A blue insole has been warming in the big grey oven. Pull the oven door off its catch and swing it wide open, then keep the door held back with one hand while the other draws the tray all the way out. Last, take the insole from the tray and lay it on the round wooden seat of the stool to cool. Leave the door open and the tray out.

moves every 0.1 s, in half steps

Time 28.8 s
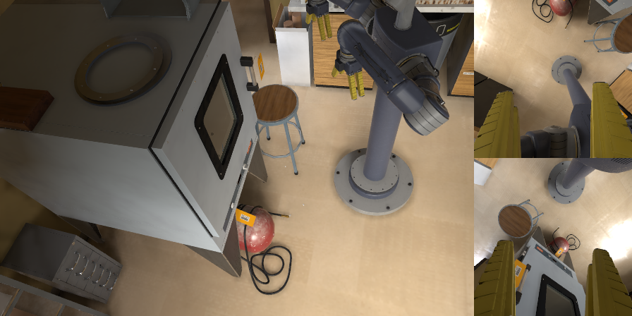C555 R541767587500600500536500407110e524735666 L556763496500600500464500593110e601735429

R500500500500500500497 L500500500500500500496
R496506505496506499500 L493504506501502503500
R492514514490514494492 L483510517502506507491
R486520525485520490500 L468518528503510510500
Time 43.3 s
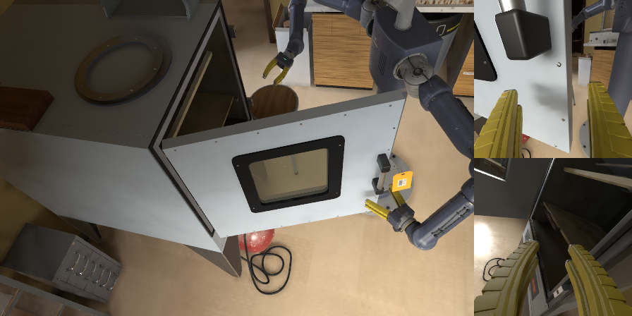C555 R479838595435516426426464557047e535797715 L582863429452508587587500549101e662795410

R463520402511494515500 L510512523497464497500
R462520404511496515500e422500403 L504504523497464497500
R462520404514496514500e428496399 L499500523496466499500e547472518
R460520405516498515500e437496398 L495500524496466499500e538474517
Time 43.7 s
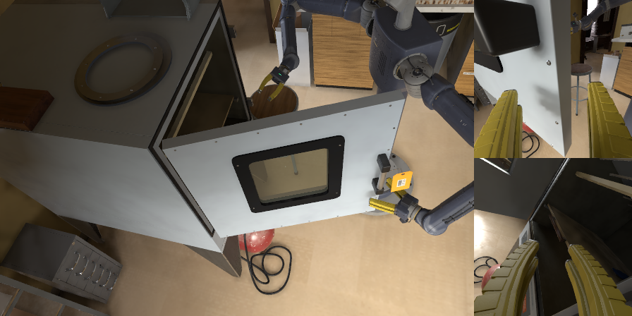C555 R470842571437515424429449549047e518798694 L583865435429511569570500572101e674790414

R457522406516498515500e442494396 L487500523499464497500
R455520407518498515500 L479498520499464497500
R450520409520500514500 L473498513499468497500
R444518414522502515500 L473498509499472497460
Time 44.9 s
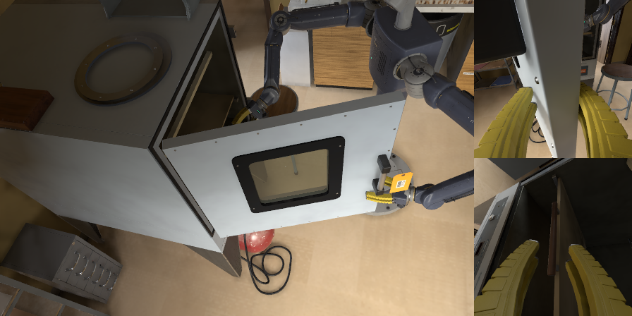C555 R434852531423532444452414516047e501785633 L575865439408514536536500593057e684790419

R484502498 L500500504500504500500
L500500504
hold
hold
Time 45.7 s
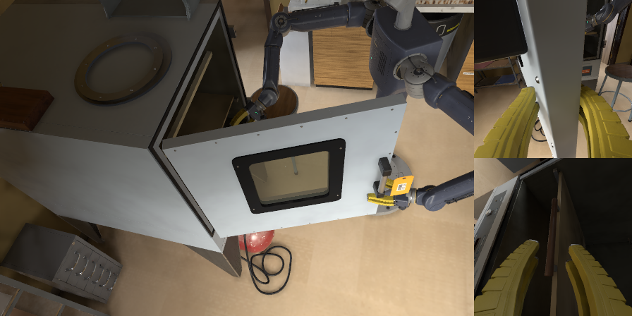C555 R432852531422533447453413515047e501785631 L575865436407514533534500594050e684790419

L504500424496496494500
L502500406496492494500e496494499
L500500397497492497500e491500496
L498500396497492497500e484502492
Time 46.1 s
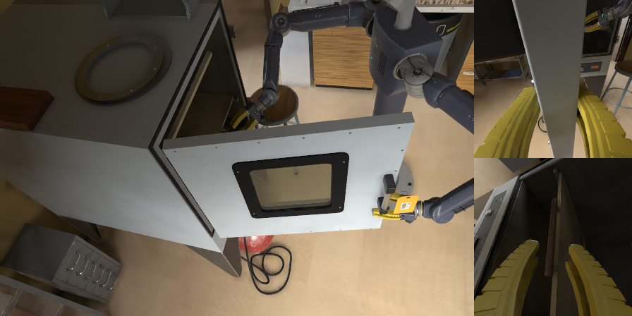C555 R432852531422533447453413515047e501785631 L576865415406519527528499596044e683788418

R489504500 L494500399495490496500e480502490
R480510496 L491500398495490496500e478504489
R472516495 L488500399495488496500
R464520494 L484500397496488494500
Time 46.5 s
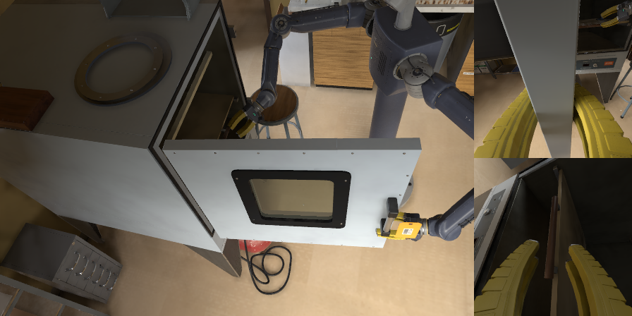C555 R428854531422533447453413515047e501787629 L575865393405523520521499598041e678789416

R460520493 L484500399498488495500
R460522493 L480500398498486495500
R462520494 L477500401500484496500
R461520495 L472500401500482494500
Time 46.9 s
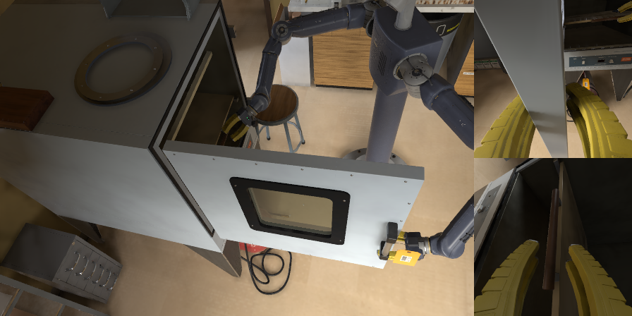C555 R419858529422533447453413515047e501793625 L570866371405526514515501599042e668792412

R468518494 L470500400503482493500
R474512496500500500460 L470500400503480493500
R482510497500500500460 L472500412503480493500
R488506497500500500460 L476498424503480493500
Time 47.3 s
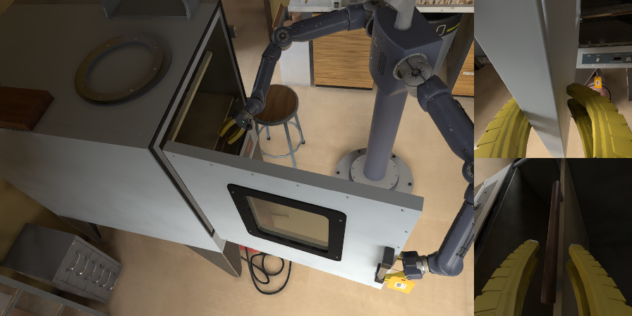C555 R413862528422534447452413515044e502798621 L563866352405530508509502600047e654798408

R494502500500500500460 L481498439504480495500
R497500501500500500467 L484496449503480497500
R499500502 L489496461503482497500
L493496474503484497500
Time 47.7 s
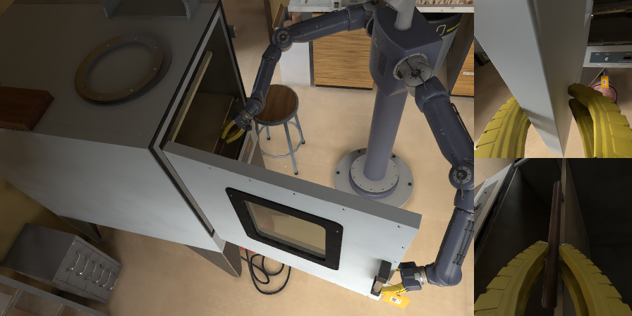C555 R413862527423534446452413514012e502798620 L560866342405532505505501600051e645802407

L495498485
hold
R494500504
R494500504502502501500
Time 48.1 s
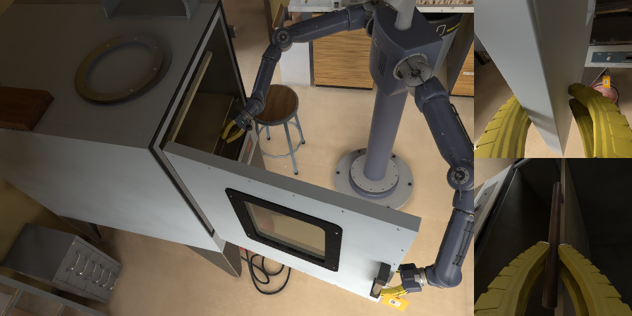C555 R413862527423533446452413515009e502799620 L560866341405532504504501600052e644803407

L498498495
hold
hold
R506500500
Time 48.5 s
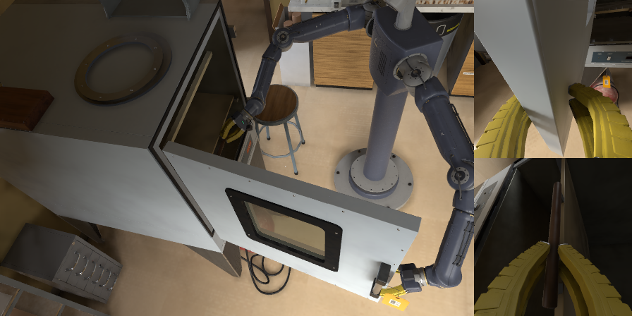C555 R413862527423533446453413515009e502799620 L560866341405532504504501600052e644803407

R524498494501502498500
R548498487
R571498478500500496500
R590498473 L497498497
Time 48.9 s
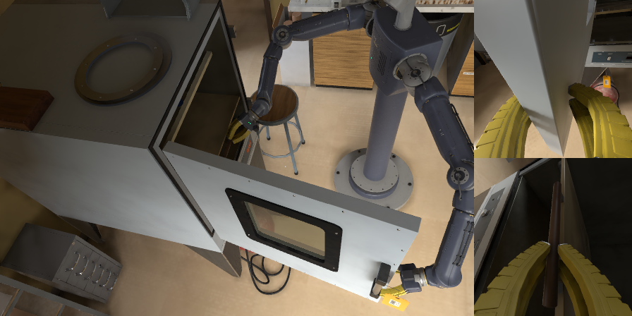C555 R422862525423534446452414515009e502796622 L560866341405532504504501600052e644803407

R605500468498500493500
R613500465498498493500
R613500465498498493500
R608500465498498493500
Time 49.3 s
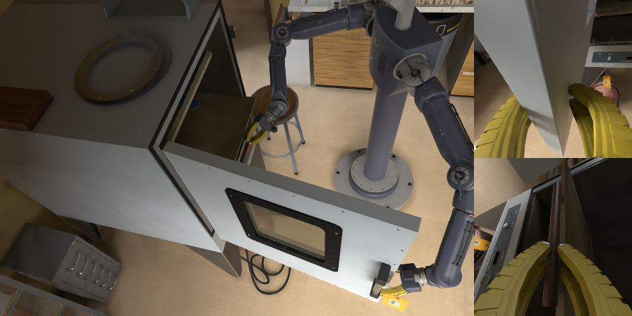C555 R447862517424536445448416516009e501793621 L560866341405532503504501600052e644803407

R611500464498498493500
R611500464498500493500
R613500463498500493500
R611500462498498493500
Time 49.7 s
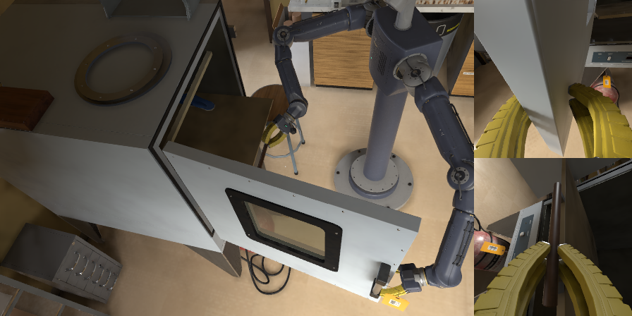C555 R467862511426538445446418517009e502794617 L560866341405532503504501600052e644803407

R611500462497498492500
R611500462
R613502463498498493500
R614502461497498492500
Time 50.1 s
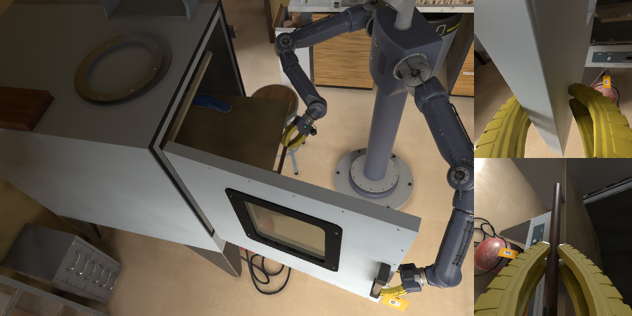C555 R493862503428540443442420518009e504798608 L560866341405532503504501600052e644803407

R611502462497498492500
R614502461497498492500
R611502462498500493500
R600502464498500493500
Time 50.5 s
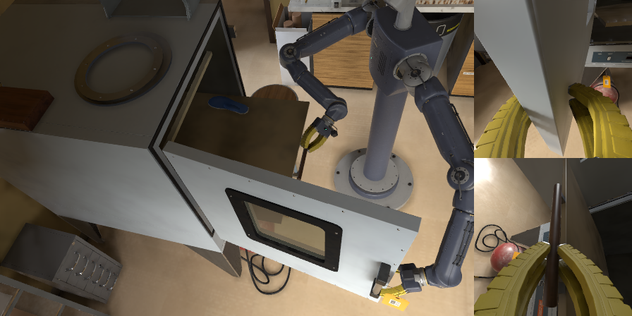C555 R513862497429541442440422519009e508806596 L560866341405532503504501600052e644803407

R585502469
R568502475498500495500 L498498495503488499500
R556502479498500495500
R543502483497500497500
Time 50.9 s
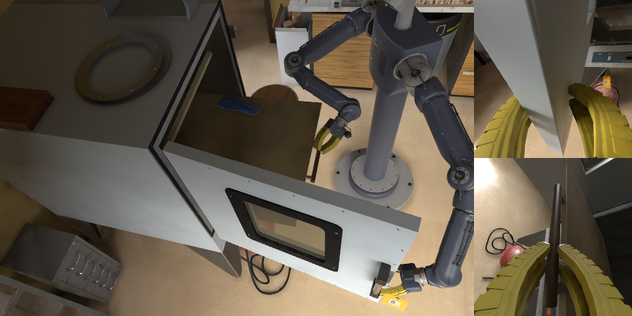C555 R528862493431542442438424519009e513812587 L560866341405532503504501600052e644803407

R534502485497500497500
R524502488
R514502491
R507502492499500497500
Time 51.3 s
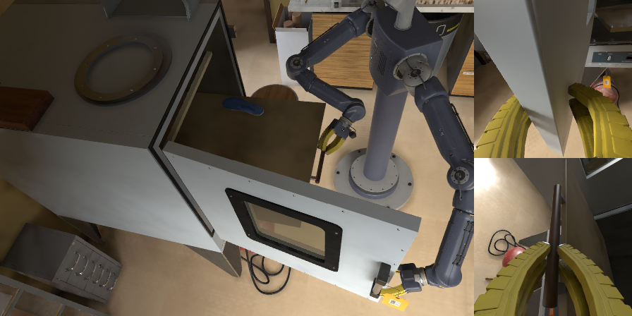C555 R533862491431542441437424519009e515814584 L560866341405532503504501600052e644803407

hold
hold
R500500500500500500500
hold
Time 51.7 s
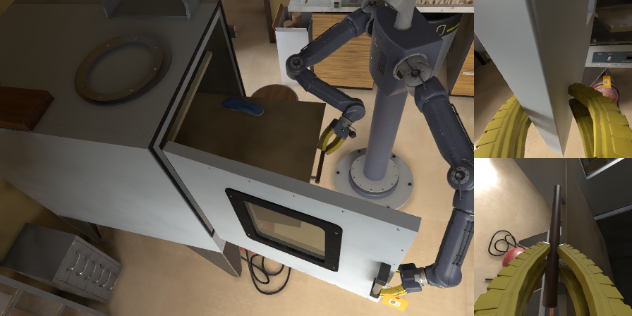C555 R533862491431542441437425519009e514814585 L560866341405532503504501600052e644803407

L498498495
hold
R500500500500500500500
hold
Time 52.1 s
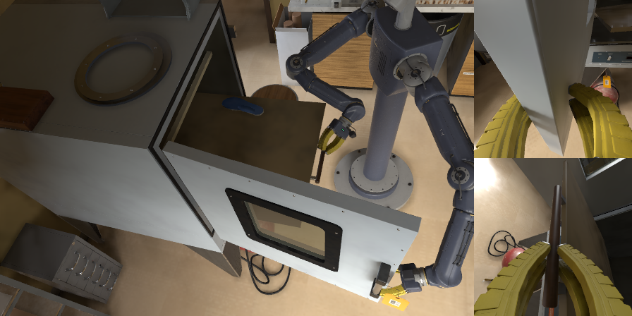C555 R533862491432542440437424519009e514814585 L560866341405532503504501600052e644803407

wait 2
R500500500500500500525
hold
R500500500501502498500
hold
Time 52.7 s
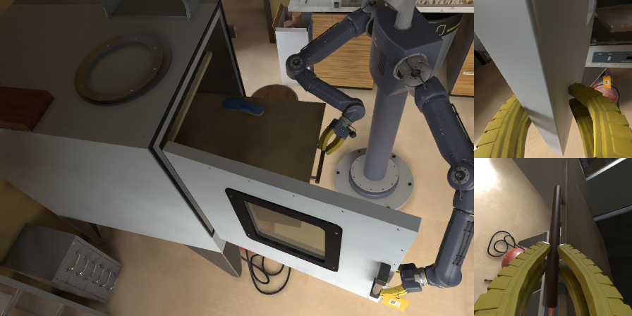C555 R533862491432541440438424519010e514814585 L560866341405532503504501600052e644802407

hold
hold
R495496502499500502506
R508490497500500500500
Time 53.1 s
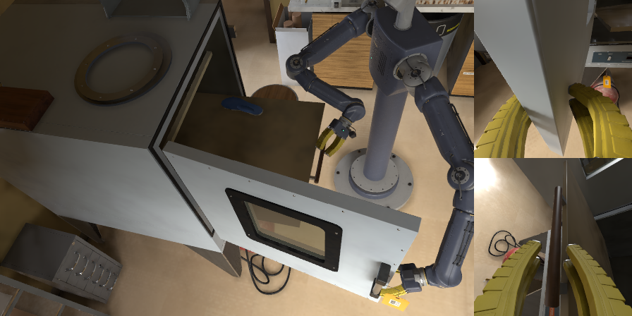C555 R533862491431542440437425519041e514814585 L560866341405532503504501600052e644802407

R526478489501502498500
R534454485
R528432489501500498540
R507416503497504497540
